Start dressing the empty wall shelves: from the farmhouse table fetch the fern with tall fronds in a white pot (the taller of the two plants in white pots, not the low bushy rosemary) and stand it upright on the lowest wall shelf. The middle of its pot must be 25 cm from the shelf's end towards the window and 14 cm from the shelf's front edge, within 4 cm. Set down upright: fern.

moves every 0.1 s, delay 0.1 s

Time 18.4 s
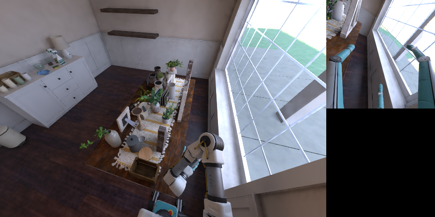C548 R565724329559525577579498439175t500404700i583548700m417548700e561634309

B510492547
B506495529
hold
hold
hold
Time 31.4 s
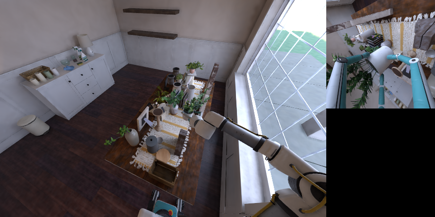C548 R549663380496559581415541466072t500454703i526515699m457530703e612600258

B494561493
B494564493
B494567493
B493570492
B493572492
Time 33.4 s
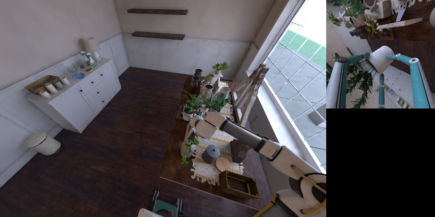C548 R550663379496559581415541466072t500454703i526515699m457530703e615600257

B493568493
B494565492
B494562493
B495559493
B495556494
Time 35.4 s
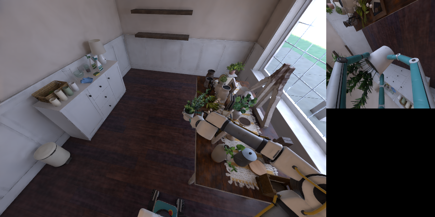C548 R551662379496559581415541466072t500454703i526515699m457530703e613600256

B514502500
B518503500
B522504500
B526504500
B530504500
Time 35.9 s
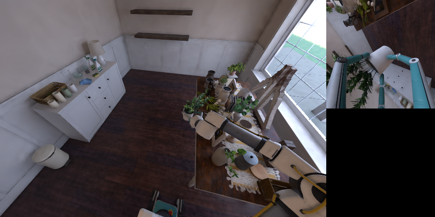C548 R550663380496559581415541466072t500454703i526515699m457530703e611600256

B534505500
B538506500
B542507500
B546507500
B549507500
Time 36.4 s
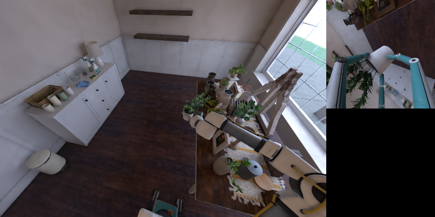C548 R550663379496559581415541466072t500454703i526515699m457530703e611600255

B552508500
B555509500
B558509500
B561509501
B564510501
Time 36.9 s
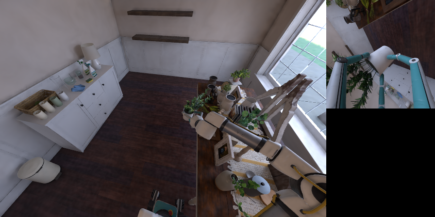C548 R550663379496559581415541466072t500454703i526515699m457530703e611600254

B566510500
B568510500
B570510500
B572511500
B574512500
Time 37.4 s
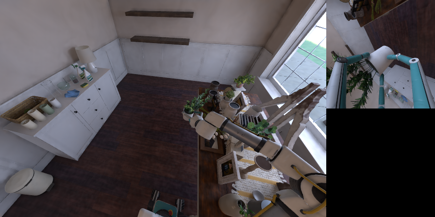C548 R550663379496559581415541466072t500454703i526515699m457530703e611600253

B576512500
B577512500
B578512500
B578512501
B579512501
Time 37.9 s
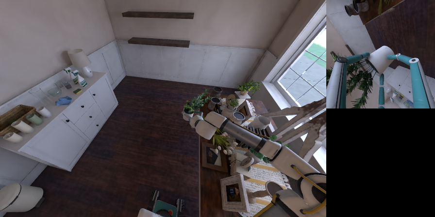C548 R550663379496559581415541466072t500454703i526515699m457530703e611600253

B579512500
B580512500
B579512500
B579512500
B578512500
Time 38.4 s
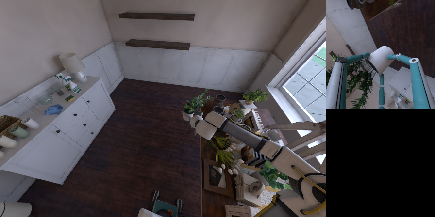C548 R550663379496559581415541466072t500454703i526515699m457530703e611600253

B578512500
B576512500
B575512500
B573511501
B572511501
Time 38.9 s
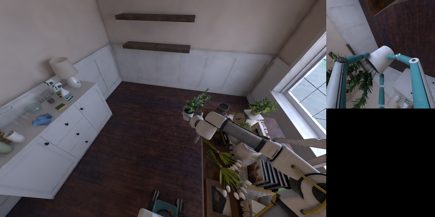C548 R550663379496559581415541466072t500454703i526515699m457530703e611600253

B570510500
B568510500
B566510500
B563510500
B561509500
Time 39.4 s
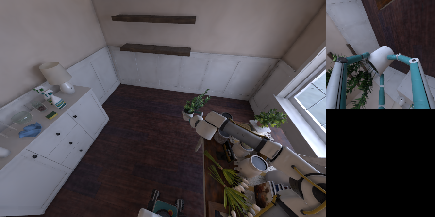C548 R550663379496559581415541466072t500454703i526515699m457530703e611600253

B557509500
B555509500
B551508500
B548507500
B544507500
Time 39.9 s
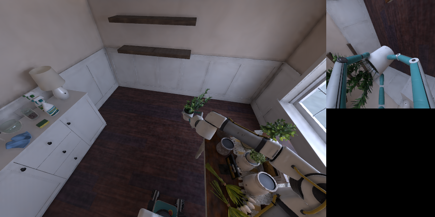C548 R550663379496559581415541466072t500454703i526515699m457530703e611600254

B541506500
B537506501
B534505501
B530505500
B526504500
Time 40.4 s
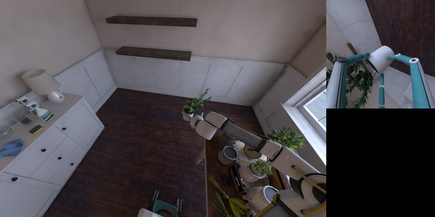C548 R550663379496559581415541466072t500454703i526515699m457530703e611600255

B521503500
B517502500
B513502500
B509501500
hold
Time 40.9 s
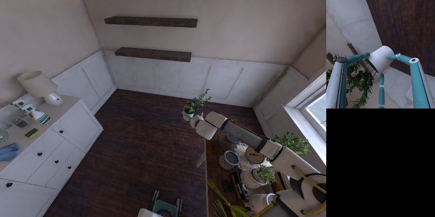C548 R550663379496559581415541466072t500454703i526515699m457530703e612600256

B502500500
B503501500
B508502500
B512502500
B517503500
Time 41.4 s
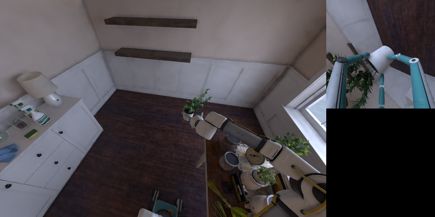C547 R550662379496559581415541466072t500454703i526515699m457530703e611600257

B521503500
B525504500
B528504500
B532505501
B536505501
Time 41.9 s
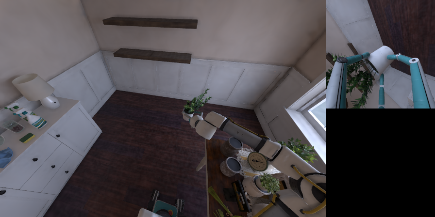C548 R550663379496559581415541466072t500454703i526515699m457530703e611600256

B540506501
B544507500
B547508500
B550508500
B553508501
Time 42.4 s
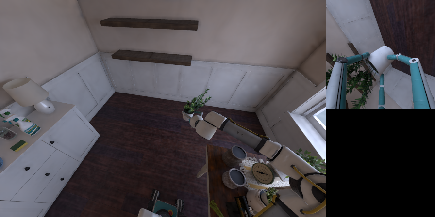C548 R550663379496559581415541466072t500454703i526515699m457530703e611600255

B557508501
B560509501
B562510501
B564510501
B567510501
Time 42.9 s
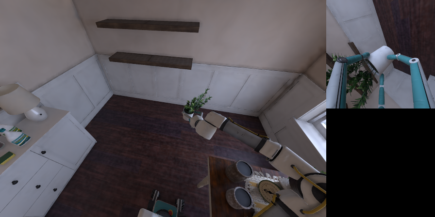C548 R550663379496559581415541466072t500454703i526515699m457530703e611600254

B569510501
B571511501
B573511500
B575512500
B576512501
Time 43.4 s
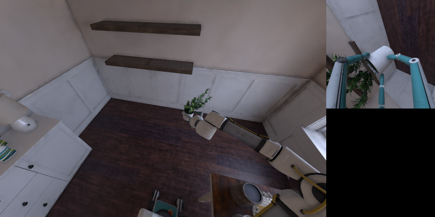C548 R550663379496559581415541466072t500454703i526515699m457530703e611600253

B576512501
B577512501
B579512501
B580512501
B579512501
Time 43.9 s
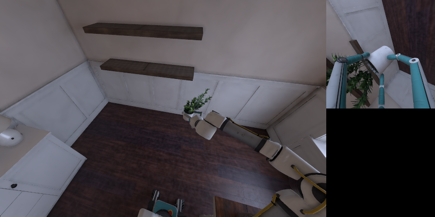C548 R550662379496559581415541466072t500454703i526515699m457530703e611600253

B579512501
B579512501
B579512501
B578512501
B577512501
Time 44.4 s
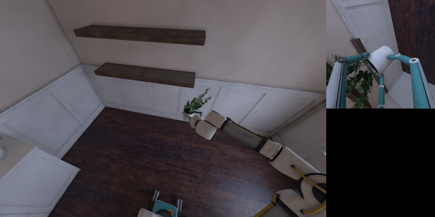C548 R550663379496559581415541466072t500454703i526515699m457530703e611600252

B576512501
B575512501
B574512501
B572511501
B570511501
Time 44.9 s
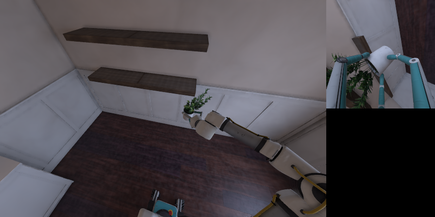C548 R550663379496559581415541466072t500454703i526515699m457530703e611600253

B568510501
B566510501
B564509501
B561509500
B558509500
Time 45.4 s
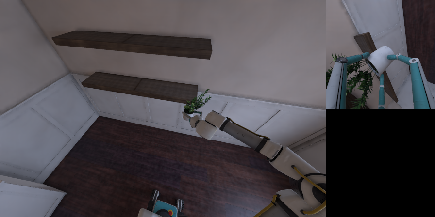C548 R550663379496559581415541466072t500454703i526515699m457530703e611600253

B554509501
B552508501
B549508501
B545507500
B541506500
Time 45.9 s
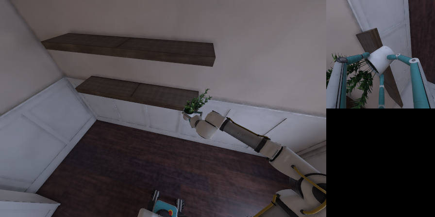C548 R550663379496559581415541466072t500454703i526515699m457530703e612600257

B538505500
B535505501
B530505501
B526505500
B523504500
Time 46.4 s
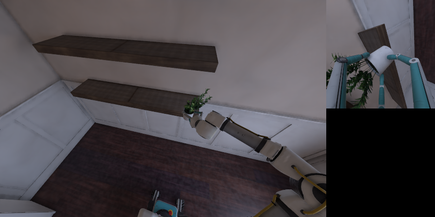C548 R550663379496559581415541466072t500454703i526515699m457530703e611600255

B519503500
B514502501
B510501500
B506501500
hold
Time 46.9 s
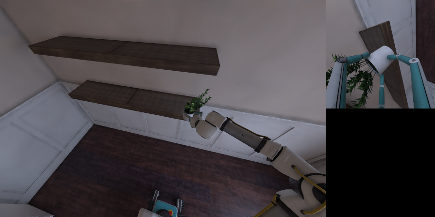C548 R551663379496559581415541466072t500454703i526515699m457530703e612600256

hold
hold
hold
hold
R495499507
R491500517501500500500
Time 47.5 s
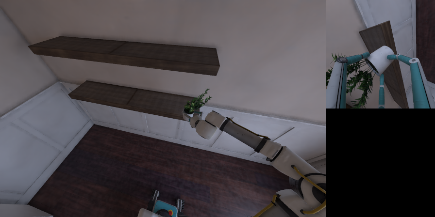C548 R550663379496559581415541466072t500454703i526515699m457530703e612600257

R484502533
R479504547502500501500
R475505557e471510546
R473506562502500502500e467513549
R472506563
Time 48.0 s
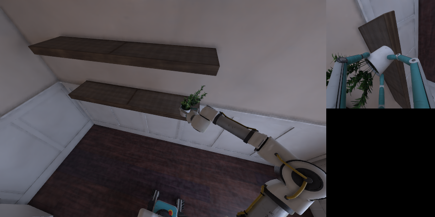C548 R545664392496558581415540466072t500454703i526515699m457530703e605602268

R472506564503500501500
R473506564503500501500
R473507563503500501500
R475511558
R478515550502500501500
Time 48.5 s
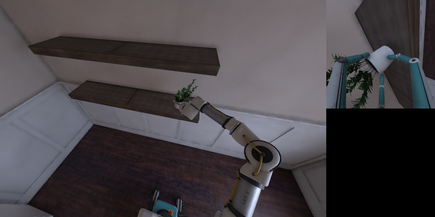C548 R535667418495557582414539467072t500454703i526515699m457530703e591610287

R484517536
R489516523
R494514511
R496511504
R497508501
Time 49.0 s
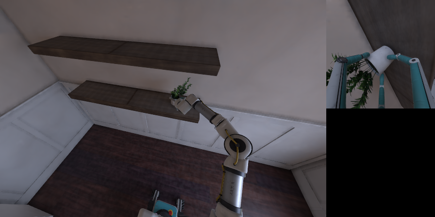C548 R530674432494556582414539467072t500454703i526515699m457530703e581619297

R498505500501500500500
hold
hold
hold
hold
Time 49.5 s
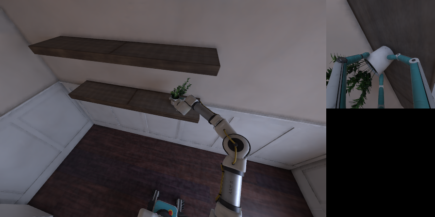C548 R529675433494555583414539468073t500454703i526514699m456528703e581620299

R500502499t500508499m509490499
R499500499t500503500m503497500
Rt500499500m500501500
R499499498t500498500i501501500m499500500
R499498498t500498500i502501500m499500500
R499496497t500497500i503502500m498500500
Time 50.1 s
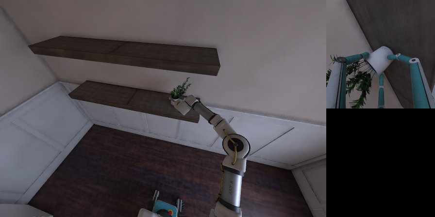C548 R529676433494555583414539468076t500452702i526515699m454530702e581621298

R498496491t500494499i507504500m494502500e502494496
R496495482t500491498i516509500m485506498e505487491
R494493467t500491498i521513500m484507498e508477484
R492491454i518511500m490504497e513471477
R491490443t500498499i510506500m498501499e515466471
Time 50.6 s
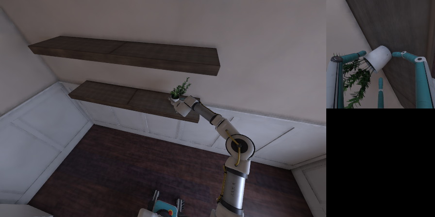C548 R528674427494555583414539468109t500441701i545526700m439536701e582616296

R490490436499500500500m502498499e515465468
R489489433m503498500e514466466
R489489433m504498500e513469466
R490490436m504498500e512472467
R491491441m504498500
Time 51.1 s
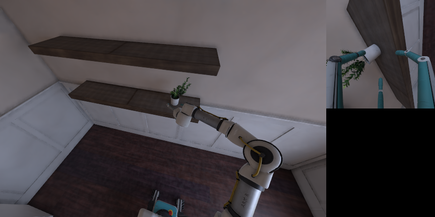C548 R525670403494555583414539468112t500441700i551530700m441534700e587602283

R492492451m504498500
R494494464m504498500
R495496478m504498500
Rm503498500
hold
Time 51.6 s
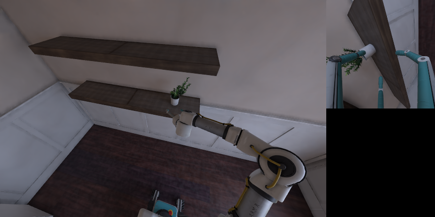C548 R523668388494555583414539468107t500441700i551530700m447531700e590595274

hold
hold
hold
hold
hold
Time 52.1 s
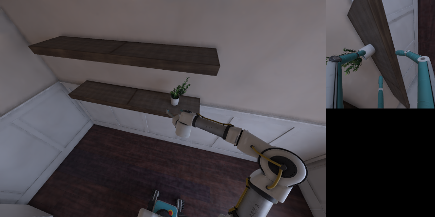C548 R523668387494556583414539468106t500441700i551530700m448530700e590595274

hold
hold
hold
hold
hold
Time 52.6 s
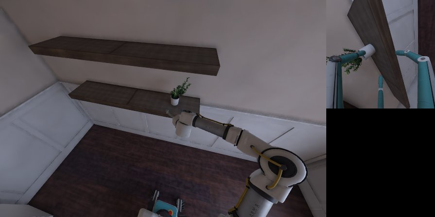C548 R523668387494556583414539468106t500441700i551530700m448530700e590595274

done
